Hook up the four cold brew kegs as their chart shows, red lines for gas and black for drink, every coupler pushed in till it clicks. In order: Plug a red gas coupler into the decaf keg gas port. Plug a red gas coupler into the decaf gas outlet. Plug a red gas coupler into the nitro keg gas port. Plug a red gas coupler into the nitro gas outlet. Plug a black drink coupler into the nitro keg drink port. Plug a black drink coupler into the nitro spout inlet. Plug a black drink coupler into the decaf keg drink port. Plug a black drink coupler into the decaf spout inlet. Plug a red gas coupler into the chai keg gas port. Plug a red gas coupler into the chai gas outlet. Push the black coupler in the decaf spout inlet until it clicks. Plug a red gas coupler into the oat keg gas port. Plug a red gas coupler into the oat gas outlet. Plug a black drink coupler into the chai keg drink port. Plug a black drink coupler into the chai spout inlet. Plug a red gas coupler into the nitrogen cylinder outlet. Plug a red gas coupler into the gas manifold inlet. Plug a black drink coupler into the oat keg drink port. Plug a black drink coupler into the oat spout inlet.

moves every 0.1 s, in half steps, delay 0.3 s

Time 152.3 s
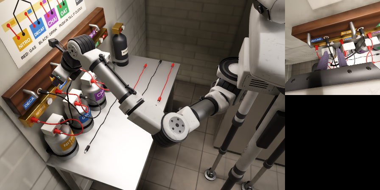C547 R409639395439576521533500595028e513637341

R487506498498498499500
R499500502
R502498501500500500500
R501500498
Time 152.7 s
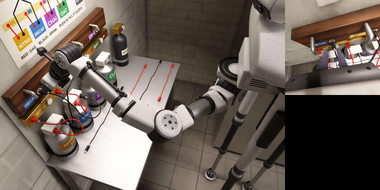C547 R402643393439577521532500595028e510639344

hold
hold
hold
R492512504
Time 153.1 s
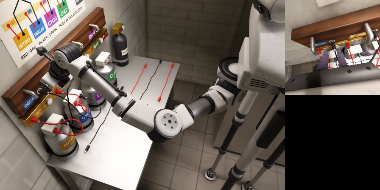C547 R402643393439577521532500595028e510639344

R484522506
R480530508
R480528508
R480526508
R483524507
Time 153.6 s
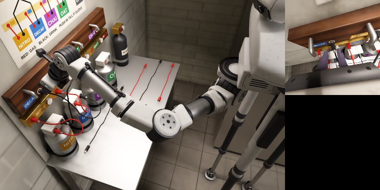C547 R400647394439577521532500595028e508641346

R489516505
R496508502
hold
R500500500500500500472
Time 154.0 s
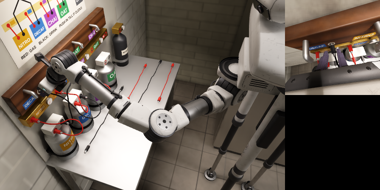C547 R397651395439577521532500595028e506643348

hold
hold
hold
hold
hold
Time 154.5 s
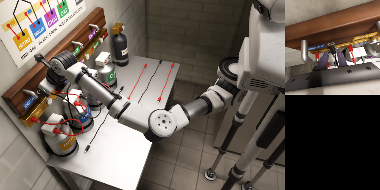C547 R397652395439577521532500595017e506643348

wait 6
R494496501496498492500
R490494503494496484500
R484494506495496487500
R481498506
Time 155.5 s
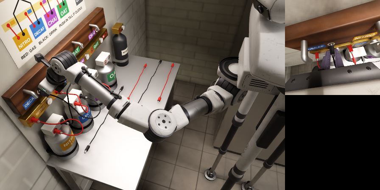C547 R396651395441578520532500595015e506642349

R478500507
R477502506
R478502507
R482502505
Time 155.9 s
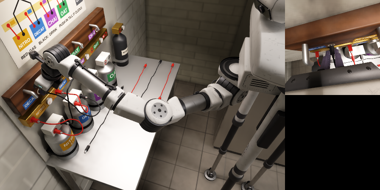C547 R396650396447583517531500595015e503639355

R494502501e505498489
R504502498
hold
R504502498
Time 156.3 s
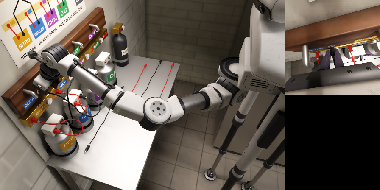C547 R395650396447583517531500595015e502638355

hold
hold
R497500500500500500500
R492498501500498503500
R485498504
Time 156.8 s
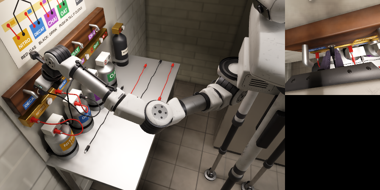C547 R395651396445581517531500595015e504639353

R482498505
R479498505
R479500505
R479500505
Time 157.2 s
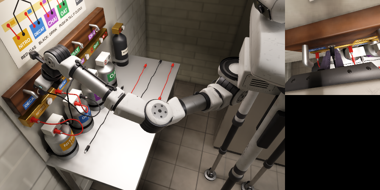C547 R395650396445582517530500595015e503638355

hold
hold
hold
R482504505504500512500
R482506505504500515500
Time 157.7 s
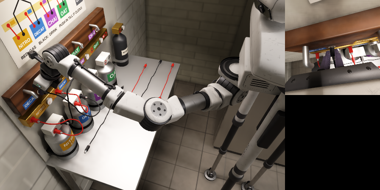C547 R394650396446582517530500595015e502638355

hold
R482506505
R485506504
hold
hold
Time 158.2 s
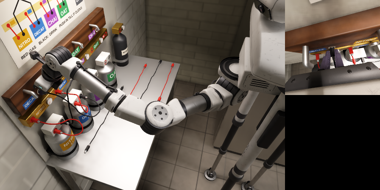C547 R393650397441579519531500595015e503640353

R496502499
R504500498
R504498498500500503500
R504498498
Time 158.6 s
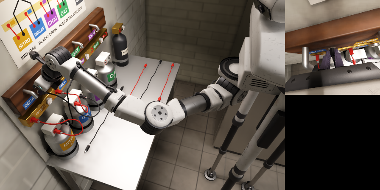C547 R393651397441579518530500595014e503640353

hold
R504498498500500500500
hold
hold
